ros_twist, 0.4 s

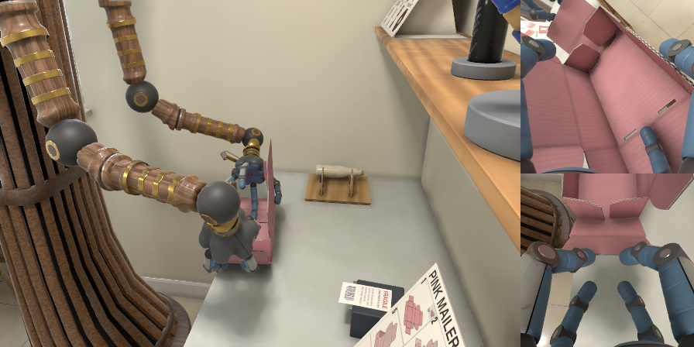R 571 -247 899, -7 59 -80, 77 -48 -42, 51, tips 0 -35 179, 35 0 179, 0 35 179, -35 0 178. L 525 110 853, 12 -88 -47, -99 -7 -13, 170, tips 0 95 179, 94 0 179, 0 -94 180, -89 0 178. Base. Camera 804 -1080 1490, -18 90 -40, 98 19 -2

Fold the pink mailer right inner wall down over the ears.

right_twist: {linear: {x: 0.006, y: -0.045, z: -0.017}, angular: {x: 0.00, y: 0.00, z: 0.00}}
right_gripper: {position: 0.050}
right_thumb: {thumb_x: 0.000, thumb_y: 0.000, thumb_z: 0.000}
right_index: {index_x: 0.000, index_y: 0.000, index_z: 0.000}
right_middle: {middle_x: 0.000, middle_y: 0.000, middle_z: 0.000}
right_ring: {ring_x: 0.000, ring_y: 0.000, ring_z: 0.000}
left_twist: {linear: {x: 0.000, y: -0.001, z: 0.000}, angular: {x: 0.00, y: 0.00, z: 0.00}}
left_gripper: {position: 0.167}
left_thumb: {thumb_x: 0.000, thumb_y: 0.000, thumb_z: 0.000}
left_index: {index_x: 0.000, index_y: 0.000, index_z: 0.000}
left_middle: {middle_x: 0.000, middle_y: 0.000, middle_z: 0.000}
left_ring: {ring_x: 0.000, ring_y: 0.000, ring_z: 0.000}
cmd_vel: {linear: {x: 0.000, y: 0.000}, angular: {z: 0.000}}
